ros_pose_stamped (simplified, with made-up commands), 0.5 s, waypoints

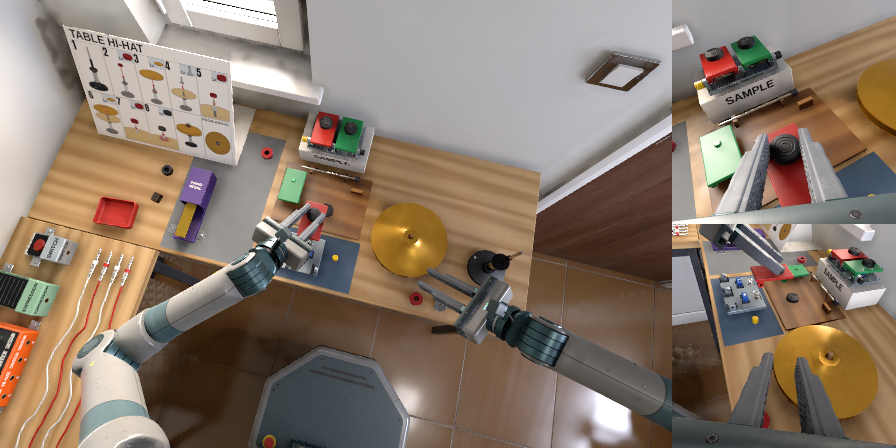R 491 -106 155, 34 72 -60, 90 -43 0, 26. L 591 194 106, 77 -27 -58, -35 -94 -2, 34. Base. Camera 313 74 1051, 27 6 -96, 25 -97 1
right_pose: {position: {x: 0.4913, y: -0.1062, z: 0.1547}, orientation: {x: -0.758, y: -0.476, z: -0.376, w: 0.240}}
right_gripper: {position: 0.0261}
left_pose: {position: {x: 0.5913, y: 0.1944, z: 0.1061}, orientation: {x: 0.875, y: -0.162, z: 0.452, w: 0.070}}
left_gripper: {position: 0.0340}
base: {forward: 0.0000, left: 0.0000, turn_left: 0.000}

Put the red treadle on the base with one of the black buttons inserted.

right_pose: {position: {x: 0.4913, y: -0.1062, z: 0.1547}, orientation: {x: -0.757, y: -0.477, z: -0.377, w: 0.239}}
left_pose: {position: {x: 0.5172, y: 0.2581, z: 0.0921}, orientation: {x: 0.876, y: -0.166, z: 0.448, w: 0.063}}
left_gripper: {position: 0.0000}
base: {forward: 0.0002, left: -0.0003, turn_left: 0.000}
